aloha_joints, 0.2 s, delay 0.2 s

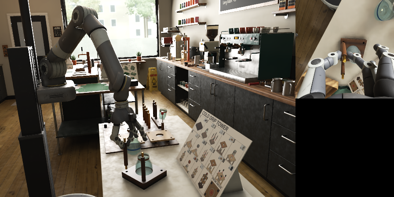R joints 51 45 -13 99 6 45 -112, 342 -490 956, 3 2 -100, 90 44 3, 10, tips 0 -20 175, 30 94 176, 0 14 177, -30 96 176. Torso joints 885. Base. Camera 119 -1527 1427, 30 92 -25, 95 -32 -4
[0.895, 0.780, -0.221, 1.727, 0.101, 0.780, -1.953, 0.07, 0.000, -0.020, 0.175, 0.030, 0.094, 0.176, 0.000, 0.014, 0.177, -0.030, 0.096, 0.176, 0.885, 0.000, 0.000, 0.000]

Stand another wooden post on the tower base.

[0.897, 0.784, -0.219, 1.728, 0.106, 0.769, -1.951, 0.00, 0.000, 0.007, 0.162, 0.030, 0.094, 0.176, 0.000, -0.026, 0.152, -0.030, 0.096, 0.176, 0.885, 0.000, 0.000, 0.000]
